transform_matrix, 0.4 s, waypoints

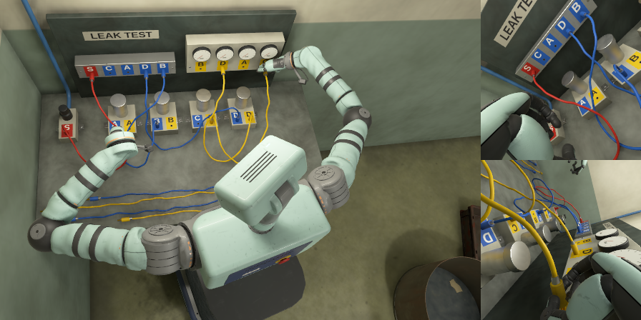R 593 -326 204, 45 9 -89, 17 97 18, 0, tips 18 28 90, 15 49 92, 4 29 71. L 436 263 232, 0 10 -100, -100 0 0, 15, tips 14 -20 91, 14 -58 91, 6 -37 63. Base. Camera -148 249 1340, 33 -27 -90, -38 -92 14
right matrix: -0.877 0.170 0.448 0.593 0.232 0.969 0.086 -0.326 -0.420 0.179 -0.890 0.204; gripper: 0.000; thumb: 0.018 0.028 0.090; index: 0.015 0.049 0.092; middle: 0.004 0.029 0.071
left matrix: 0.001 -1.000 0.001 0.436 -0.995 -0.001 0.098 0.263 -0.098 -0.001 -0.995 0.232; gripper: 0.015; thumb: 0.014 -0.020 0.091; index: 0.014 -0.058 0.091; middle: 0.006 -0.037 0.063
base: 0.000 0.000 0.000

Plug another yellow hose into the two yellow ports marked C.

right matrix: -0.878 0.172 0.447 0.586 0.233 0.969 0.086 -0.326 -0.418 0.179 -0.890 0.205; thumb: 0.016 0.036 0.086; index: 0.018 0.039 0.087; middle: 0.004 0.031 0.074
left matrix: 0.000 -1.000 0.010 0.438 -0.995 0.001 0.095 0.262 -0.095 -0.010 -0.995 0.231; thumb: 0.014 -0.021 0.091; index: 0.014 -0.058 0.092
